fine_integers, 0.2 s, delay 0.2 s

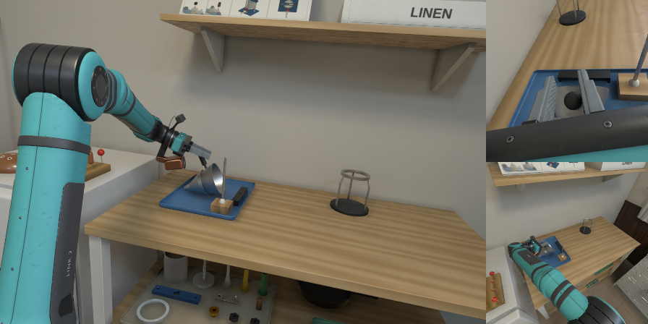R 816 78 154, 35 -87 -35, -93 -37 0, 29. Camera -147 -384 439, 91 31 -27, 34 -94 9
81572,7754,15446,17899,-12076,12389,2894

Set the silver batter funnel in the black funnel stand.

81533,8176,14891,18192,-13003,11495,2893
